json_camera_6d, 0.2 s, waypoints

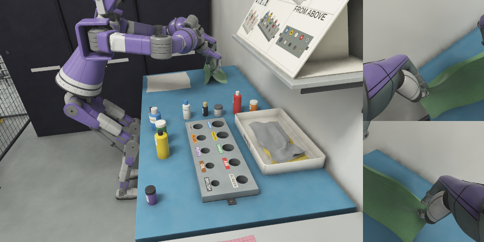R 181 -281 1439, 8 85 52, 100 -8 -3, 0, tips 16 38 123, 20 51 125, 4 46 125, -13 47 122. L 174 -400 1574, 8 85 53, -99 11 -3, 0, tips 13 -38 124, 17 -51 125, 4 -49 124, -12 -47 122. Base. Camera 597, -8 -85 -52
{"right": {"position": [0.181, -0.281, 1.439], "rotation": [-0.020, -0.519, 0.855, 0.996, -0.081, -0.026], "gripper": 0.000, "thumb": [0.016, 0.038, 0.123], "index": [0.020, 0.051, 0.125], "middle": [0.004, 0.046, 0.125], "ring": [-0.013, 0.047, 0.122]}, "left": {"position": [0.174, -0.400, 1.574], "rotation": [0.081, 0.520, -0.850, -0.993, 0.113, -0.025], "gripper": 0.000, "thumb": [0.013, -0.038, 0.124], "index": [0.017, -0.051, 0.125], "middle": [0.004, -0.049, 0.124], "ring": [-0.012, -0.047, 0.122]}, "base": [0.000, 0.000, 0.000]}

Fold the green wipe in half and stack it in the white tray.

{"right": {"position": [0.180, -0.293, 1.429], "rotation": [-0.046, -0.521, 0.853, 0.995, -0.101, -0.007], "gripper": 0.000, "thumb": [0.017, 0.055, 0.116], "index": [0.020, 0.039, 0.120], "middle": [0.005, 0.041, 0.122], "ring": [-0.013, 0.047, 0.122]}, "left": {"position": [0.171, -0.409, 1.569], "rotation": [0.088, 0.524, -0.847, -0.992, 0.122, -0.027], "gripper": 0.001, "thumb": [0.018, -0.058, 0.115], "index": [0.019, -0.037, 0.119], "middle": [0.005, -0.043, 0.121], "ring": [-0.012, -0.047, 0.122]}, "base": [0.000, 0.000, 0.000]}
